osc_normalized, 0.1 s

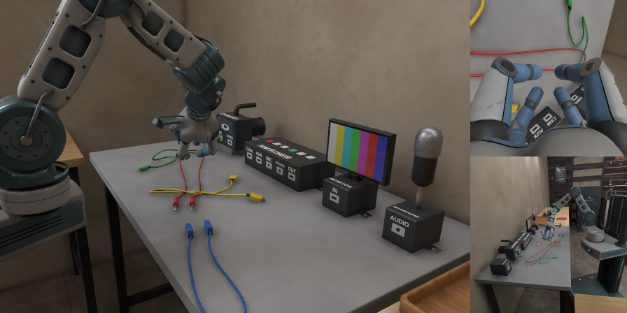R 468 -116 99, 39 54 -74, 86 7 50, 32, tips 0 -26 157, 25 0 157, 0 25 157, -25 0 157. Base. Camera -237 -788 391, 76 57 -31, 60 -80 0

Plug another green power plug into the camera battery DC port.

[0.003, 0.076, 0.000, -0.008, 0.010, 0.177, 0.59, 0.000, 0.000, 0.000, 0.000, 0.000, 0.000, 0.000, 0.000, 0.000, 0.000, 0.000, 0.000, 0.000, 0.000, 0.000]
